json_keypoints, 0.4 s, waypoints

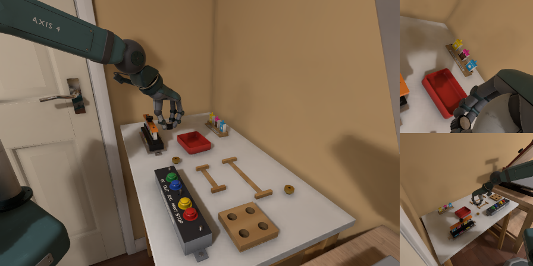R 164 535 995, 0 0 -100, 22 97 0, 14, tips 15 31 124, 24 60 126, 6 62 125. Base. Camera 570 48 1263, -47 77 -43, 85 52 0
{"arm": {"points": [164.6, 534.6, 1114.8, 160.3, 518.0, 994.8, 168.0, 551.6, 994.8], "thumb": [15.0, 31.3, 123.7], "index": [24.0, 59.7, 125.8], "middle": [6.2, 61.7, 124.8]}, "base": [0.0, 0.0, 0.000]}

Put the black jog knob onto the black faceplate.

{"arm": {"points": [272.5, 425.0, 1093.7, 267.2, 415.6, 973.7, 276.9, 433.5, 973.6], "thumb": [16.8, 46.5, 119.1], "index": [22.1, 51.0, 122.8], "middle": [5.9, 54.2, 121.9]}}
